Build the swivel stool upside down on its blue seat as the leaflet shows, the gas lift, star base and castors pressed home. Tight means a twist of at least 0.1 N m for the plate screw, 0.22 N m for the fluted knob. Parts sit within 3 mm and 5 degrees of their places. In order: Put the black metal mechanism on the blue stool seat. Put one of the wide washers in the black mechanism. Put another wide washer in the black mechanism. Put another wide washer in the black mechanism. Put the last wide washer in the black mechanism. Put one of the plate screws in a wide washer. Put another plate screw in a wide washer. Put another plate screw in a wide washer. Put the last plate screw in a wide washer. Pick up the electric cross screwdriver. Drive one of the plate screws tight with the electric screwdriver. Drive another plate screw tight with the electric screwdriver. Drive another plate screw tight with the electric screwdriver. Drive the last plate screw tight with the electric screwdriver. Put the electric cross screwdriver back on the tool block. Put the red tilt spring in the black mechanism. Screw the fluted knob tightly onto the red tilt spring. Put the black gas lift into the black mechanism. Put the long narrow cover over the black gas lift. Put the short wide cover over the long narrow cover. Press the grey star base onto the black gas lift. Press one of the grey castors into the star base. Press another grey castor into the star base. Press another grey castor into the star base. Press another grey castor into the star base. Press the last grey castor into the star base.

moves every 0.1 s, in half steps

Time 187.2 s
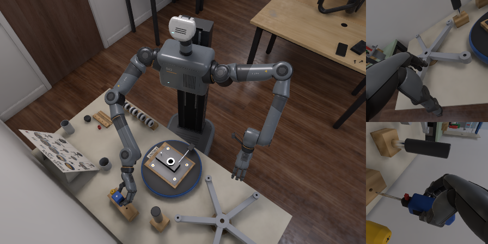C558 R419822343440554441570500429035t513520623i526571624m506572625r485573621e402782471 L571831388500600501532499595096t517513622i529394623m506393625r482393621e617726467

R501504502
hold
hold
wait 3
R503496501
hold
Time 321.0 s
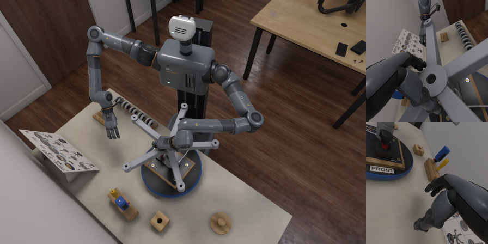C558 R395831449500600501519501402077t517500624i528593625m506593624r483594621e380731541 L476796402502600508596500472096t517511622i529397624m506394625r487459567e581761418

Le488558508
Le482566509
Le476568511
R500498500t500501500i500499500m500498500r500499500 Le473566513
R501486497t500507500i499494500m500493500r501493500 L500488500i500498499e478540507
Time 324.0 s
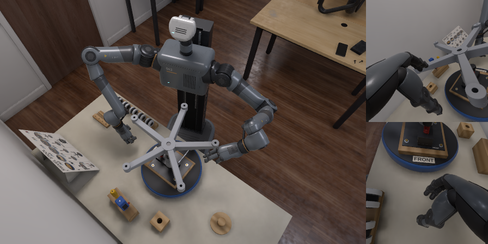C558 R414856460512587548545538419052t516512623i527581625m506581624r484581621e378731501 L539776380465593507588530538096t517511622i529397624m506395625r487459567e609781452

R549500556513482470500e482542541 L602526505504472495500
R547494553511484469500e488532529 L603524511506474494500
R549488552509484467500e493526519 L604522515504474492500
R545484547507484467500 L603522518504472492500
R540480543503486465500 L602518523504472492500
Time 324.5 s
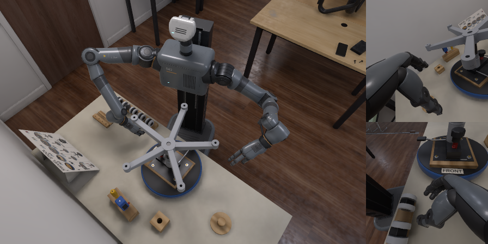C558 R428853474529577557567526431052t516512623i527581625m506581624r484581621e375740509 L567782383469595502576524561096t517511622i529397624m506395625r487459567e614786469

R535478539500488464500 L600516532505474489500
R533476536498488465500 L598512536504474488500
R534480533498488468500 L596508537506474487500
R534490533498492472500 L595506542507474488500
R529504529498494479500 L593504546506474487500
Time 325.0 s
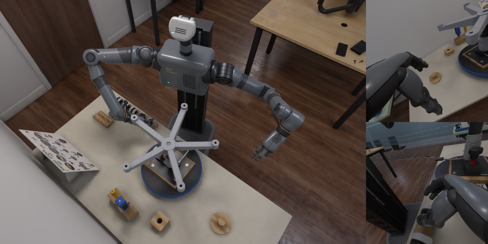C558 R439848483545567559578503437052t516512623i527581625m506581624r484581621e374745513 L595785393479598499560514579096t517511622i529397624m506395625r487459567e616788485

R516522516499496488500 L591498550504474485500
R503528505 L589492554504476485500
R500518500e500516500 L586490558506476484500
L583494560507474481500
L576504560507474481500
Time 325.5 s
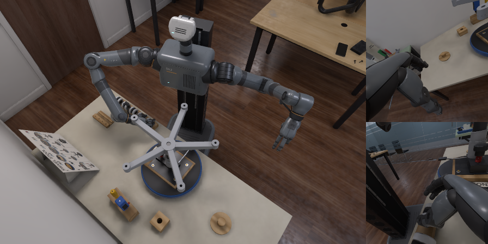C558 R440853484547566559579500438052t516512623i527581625m506581624r484581621e374750512 L620783408495600500540503592096t517511622i529397624m506395625r487459567e616787498

L564528553504480485500e487502552
L542564534503490491500
L521580517502496496500
L509566506
L501540502
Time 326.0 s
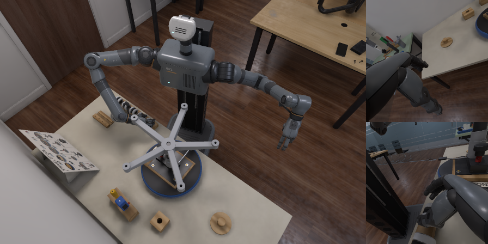C558 R440852484546566559579500438052t516512623i527581625m506581624r484581621e374750512 L628799415500600501533499594096t517511622i529397624m506395625r487459567e610791509

L498516501
hold
hold
R497510499
R497522499501502502500
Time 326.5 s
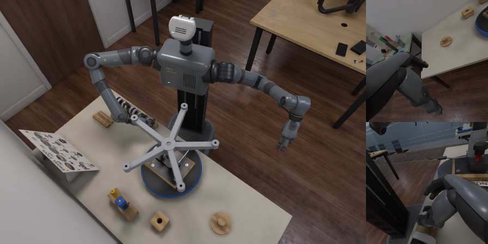C558 R440854484547566559578500438052t516512623i527581625m506581624r484581621e374751512 L628800415500600501533499594096t517511622i529397624m506395625r487459567e610792510

R500534500
R500540500500500500500e502536496 L500500500
R500534500e503536498
R500522500
R500510500
